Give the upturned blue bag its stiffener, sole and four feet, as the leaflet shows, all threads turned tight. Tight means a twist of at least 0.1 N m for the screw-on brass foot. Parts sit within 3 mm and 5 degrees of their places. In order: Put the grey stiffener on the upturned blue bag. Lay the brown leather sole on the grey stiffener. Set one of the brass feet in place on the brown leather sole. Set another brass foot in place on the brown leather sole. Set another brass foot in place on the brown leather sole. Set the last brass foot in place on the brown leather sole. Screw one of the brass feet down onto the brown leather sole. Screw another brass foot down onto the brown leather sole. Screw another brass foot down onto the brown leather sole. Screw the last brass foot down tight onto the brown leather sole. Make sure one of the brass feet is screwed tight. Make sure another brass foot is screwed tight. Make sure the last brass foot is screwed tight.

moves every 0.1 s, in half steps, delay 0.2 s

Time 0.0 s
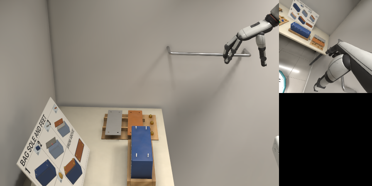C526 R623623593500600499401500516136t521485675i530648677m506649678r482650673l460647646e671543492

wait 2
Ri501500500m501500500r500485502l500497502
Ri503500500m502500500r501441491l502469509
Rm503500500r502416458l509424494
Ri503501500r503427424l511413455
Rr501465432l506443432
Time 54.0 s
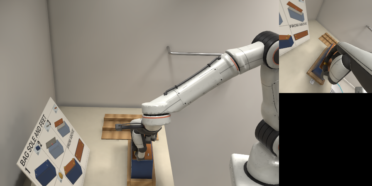C526 R503683494499600500482500598002t523550654i526582656m509564589r486561580l469560572e602574490

R503508499499548497500
R503508499498544499500
R503508499498528499500
hold
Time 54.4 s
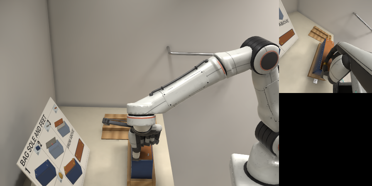C526 R503683494499600500521500598002t524550654i526582656m509564589r486561580l469560572e593578487

hold
R503504499t502505499i501493497
R503502499t500502499i500498499
R503502499501500498500t500499500i500501500
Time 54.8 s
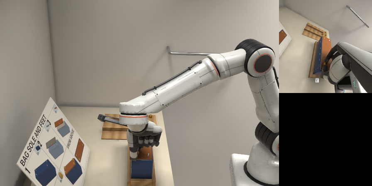C526 R503683494499600500533500594002t524550653i526582656m509564589r486561580l469560572e590580487

Rt500498500i500501500
R504498500t500498500i500502500
R504492500t500497500i500502500
R504472505t500494500i499506500m500499502r500499502l500499502
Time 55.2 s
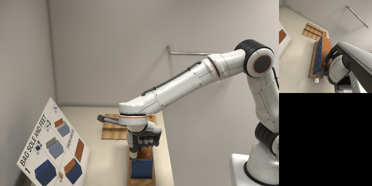C526 R503683494500600500534500594004t524549653i526584656m509564589r486561580l469560572e589580487

R504452514t500495501i499506500m500499508r500500505l500500504
R511452550r500498505l500498505
R518466586500498500500m499500509r500495506l501497508
R524482608500494500500m499500508r500496506l501498505
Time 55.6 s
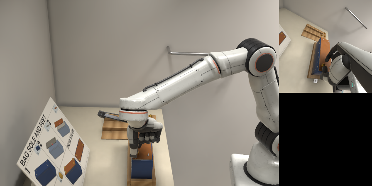C526 R504678495500600500533500594012t524543654i525589656m509563592r486560582l468559574e592579488

R524492612500490500500m500499507r500498505l501500504
R525498615503486499500t501500500m500499505r500500503l501500502
R524498617503482499500r500500503l501500502
R524498617502480501500r500500503
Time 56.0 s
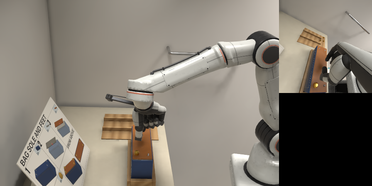C526 R508673515500600499529501596014t524542654i525591656m509563603r486556589l469557581e600574495

R525498615502480501500m500500501l500499502
R526500618504478500500r500501502
R525500615504478500500
R525500615503478502500
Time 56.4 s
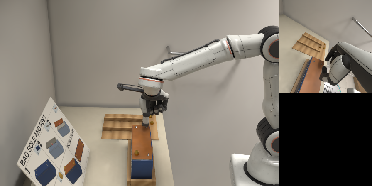C526 R513673540500600498515502599013t525542654i525591656m509562605r486556593l470556583e610572500

R525500615503478502500l501500500
R525518610504478500500
R522540600504480500500
R515572571503482502500
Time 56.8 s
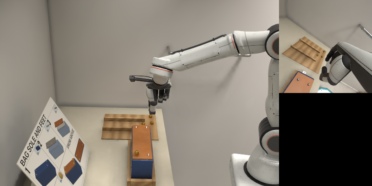C526 R518674562500600498500502600013t525542654i525591656m509562605r486557594l469556584e616570503

R509598546503484502500
R505608524503490502500
R504600514503496502500
R503576506
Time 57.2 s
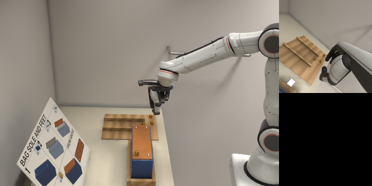C526 R522685580501600499485501599013t525542654i525591656m509562605r486557594l470556584e612572508

R501552503
R500526500
R501508498
R501500498
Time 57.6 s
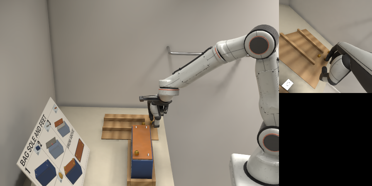C526 R523705584500600500482500598013t525542654i525591656m509562605r486557594l470556585e604575513

hold
hold
R491500511500476500500
R484498525500454500500
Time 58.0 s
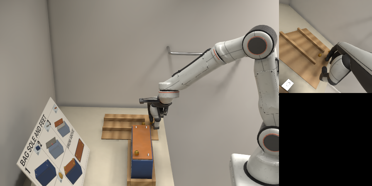C526 R523706583500600500482500598013t525542654i525591656m509562605r486557594l470556585e603575514

R485498526500452500500
R489498519500456500500
R491498516500458500500
R492496514499466502500
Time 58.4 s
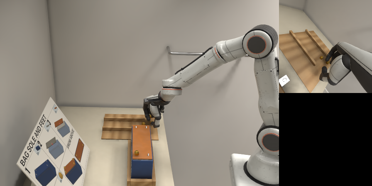C526 R520707587501600500458500591013t525542654i525591656m509562605r486557594l470556584e604575516

R495496509501478503500
R499498506501484503500
R498498503499486502500
R498498508500486500500
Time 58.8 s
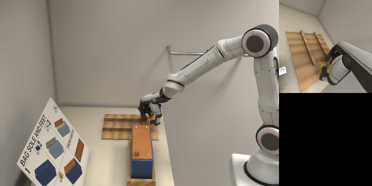C526 R518707590501600500436500577013t525542654i525591656m509562605r486557594l470556584e605575519

R497498505500486500500
R497500505500486500500
R498500503500486500500
R498498503499484502500
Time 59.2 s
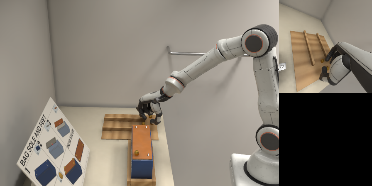C526 R518706591501600500428500570013t525542654i525591656m509562605r486557594l470556584e605576520

R497498505499482502500
R496498507500480500500
R493498508500480500500
R494498506499480502500
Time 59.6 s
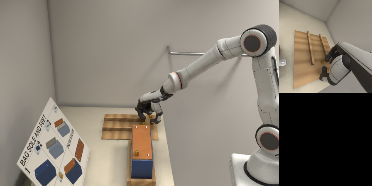C526 R517707593500600500421500561013t525542654i525591656m509562605r486557594l470556584e605576522

R494496506501482503500
R496496507502482501500
R496498507500480500500
R492498514500472500500
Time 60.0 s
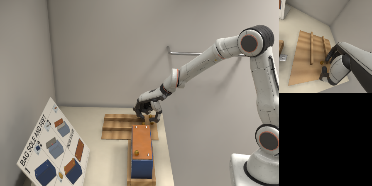C526 R516707594500600500413500549013t525542654i525591656m509562605r486557594l470556584e604577525

R487498518500464500500
R489498515499472502500
hold
R502498501
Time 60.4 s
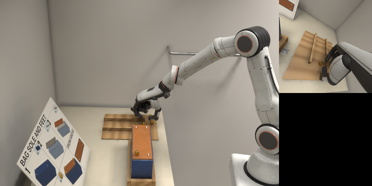C526 R513706597501600501404500530013t525542654i525591656m509562605r486557594l470556584e602580530

hold
hold
hold
hold
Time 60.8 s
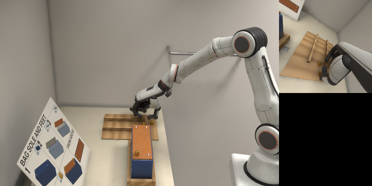C526 R513706598500600500403500525013t525542654i525591656m509562605r486557594l470556584e601581532

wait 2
R502496497
hold
R501498498
hold
R501500498
R497506489
R491516479
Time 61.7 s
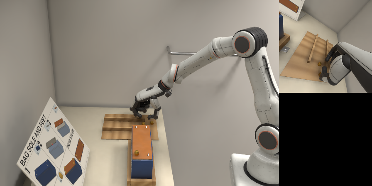C526 R513706598500600500403500525013t525542654i525591656m509562605r486557594l470556584e601581532

R493526480
R497532489
R500530496
R499520497500500500500
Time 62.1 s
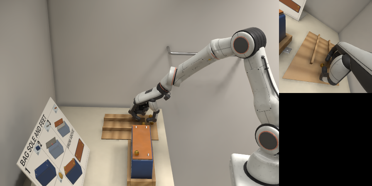C526 R511709595500600500403500525013t525542654i525591656m509562605r486557594l470556584e600582532

R501508498
hold
Ri499501502
Rt500501501
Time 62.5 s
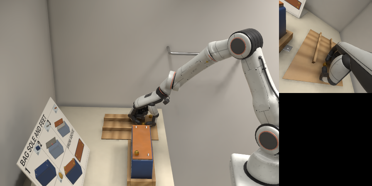C526 R511714595500600500403500525013t525542654i525591655m509562605r486557594l470556584e598583534

Rt500504500i500497501
Rt500505500i500496501
hold
Rt500503500i501496501
Ri501496501
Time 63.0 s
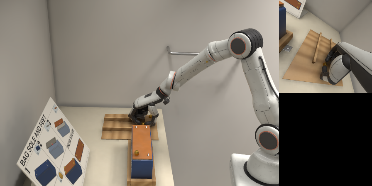C526 R511714595499600500403499525008t525546654i525588656m509562605r486557594l470556584e598583533

Rt500502500
Rt500503500i500496501
Rt500499500i499500500
Rt500503498i500497498m500500497r500501497l500500498
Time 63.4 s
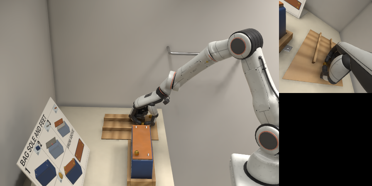C526 R511714595499600500403499525004t525548655i526585656m509562605r486557594l470556584e598583534

Rt501506497i501494497m500499495r500500496l501500496
Rt501507497i501493497r500500496
Rt501507497i501493498m500500495r500500496l501501496
Rm500500495r500500496l501501496
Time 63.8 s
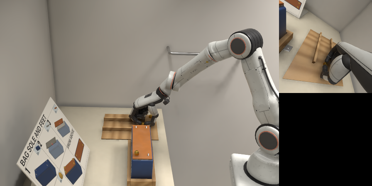C526 R511714595500600500403500525002t525549653i526583655m509561602r486557591l470556582e598583534

Rt501507498r500500496
Rm500500496r500501496l500501497
Rm500500496r500501496l500501497
hold
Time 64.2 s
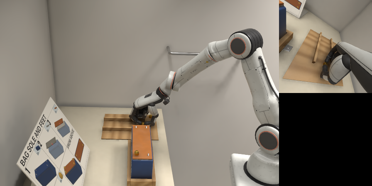C526 R511714595500600500403500525001t525549653i526583655m509561596r486557586l470557578e598583534

Rm500501496r499501496l500501497
hold
hold
Ri501493498m500502498r500502499l500501499
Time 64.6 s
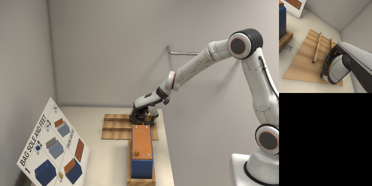C526 R511714595500600500403500525002t525549654i526583655m509562592r486558582l470558574e598583534

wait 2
R503492499t500508497r499502499
R503476499
R502448497
R502420492t501509497i502492496
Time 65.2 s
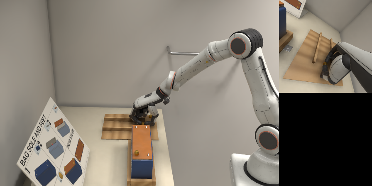C526 R511714595500600500403500525003t525549654i526583656m509564589r486560580l469560573e598583533

R502400488500506500500
R503392483500512500500
R505390480501520498500
R504392472499524497500
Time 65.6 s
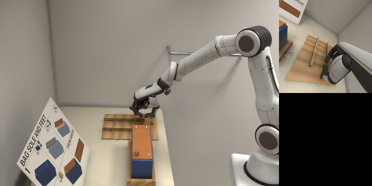C526 R511699593499600500404499527002t524550654i526583656m509564589r485561580l469560572e604578526

R506418453498526499500
R507446435500528500500
R507468426500526500500
R507484426499524497500
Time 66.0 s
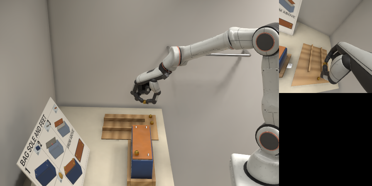C526 R512677587499600500409499542002t524550654i526583656m509564589r485561580l469560572e614572513

R508498429499524497500
R508502429498524499500
R507500426498526499500
R507500426498526499500
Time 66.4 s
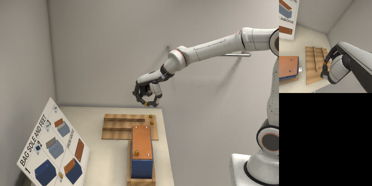C526 R513673573500600500418500557002t524550654i526583656m509564589r485561580l469560572e623570503

R507500419498528499500
R508500408498532499500
R509502395500536500500
R511502387498538499500
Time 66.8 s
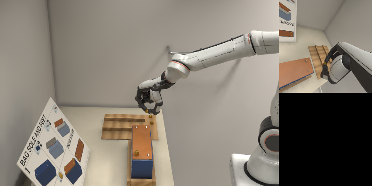C526 R514674555500600500433500574002t524550654i526583656m509564589r485561580l469560572e629569499

R510502389497536498500
R509502386497532498500
R511504387497528496500
R512506388496522495500
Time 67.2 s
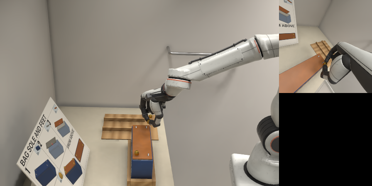C526 R516674535499600501453498588002t524550654i526583656m509564589r485561580l469560572e631569498

R511508390495516497500
R510514405
R508516424
R508516449
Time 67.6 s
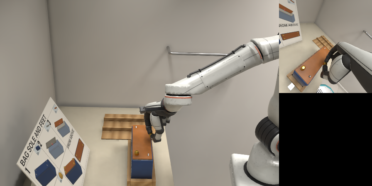C526 R518674508499600502472498596002t524550654i526583656m509564589r485561580l469560572e625569497

R504510472
R503506490
R502502497
hold
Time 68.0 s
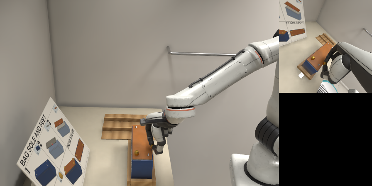C526 R518677496499600502473498596002t524550654i526583656m509564589r485561580l469560572e621570495

hold
hold
hold
hold
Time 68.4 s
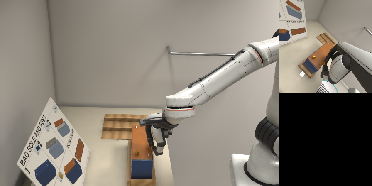C526 R518677495500600500473500596002t524550654i526583656m509564589r485561580l469560572e621570495

R501500503
hold
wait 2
R491506500
R481512496
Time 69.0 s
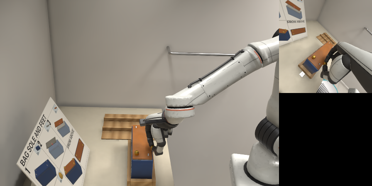C526 R518678495500600500473500596002t524550654i526583656m509564589r485561580l469560572e621570495

R480516495
R487518499
R493514501
R499510502500504500500
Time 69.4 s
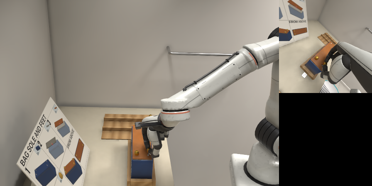C526 R515680495500600500473500596002t524550654i526583656m509564589r485561580l469560572e617570494

R501508498499520502500t502508497i501491496
R504506497499536502500
R503504499500544500500
R504504500500546500500
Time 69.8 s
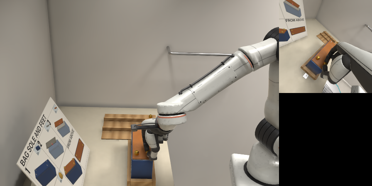C526 R514683494500600500483500599002t524550654i526583656m509564589r485561580l469560572e613571493

R502504501498548499500
R499504502499546497500
R500506500499546497500
R501506498498546499500
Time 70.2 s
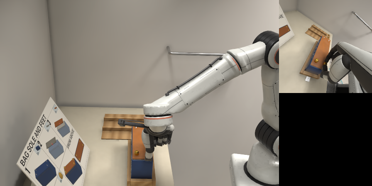C526 R514683494499600500517500598002t525550654i526582656m509564589r485561580l469560572e604573490

R504506497498548499500
R504506497498546499500
R503506499498546499500
R502506501499546497500
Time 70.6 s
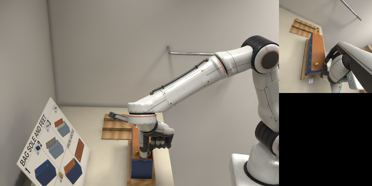C526 R514683494499600500550500586002t525550654i526582656m509564589r485561580l469560572e595577488

R502508501499546497500
R502508501498542499500
R502506501498526499500
hold
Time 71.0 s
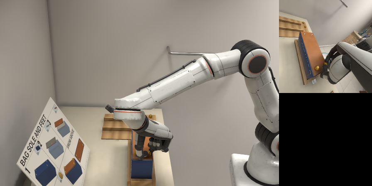C526 R514683493500600501577500564002t525550654i526582655m509564589r485561580l469560572e587581488

hold
R502504501t501506498i501494498
R502502501t500502499i500498499
Rt500499500i500501500
R503500502t500499500i500501500
R503498502t500498500i500502500
R503492502t500498500i500502500
